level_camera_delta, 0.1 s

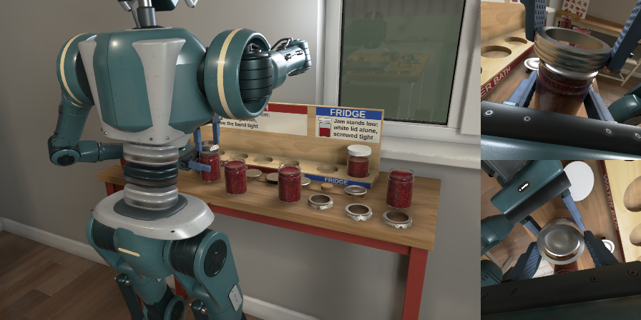R -126 400 1202, -1 100 -2, 64 2 76, 72. L -117 469 1196, 92 17 -36, -37 1 -93, 67. Base. Camera 531, -2 36 93, 100 5 0

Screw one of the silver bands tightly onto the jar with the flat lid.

R503505498500500500490 L500499500500500500490
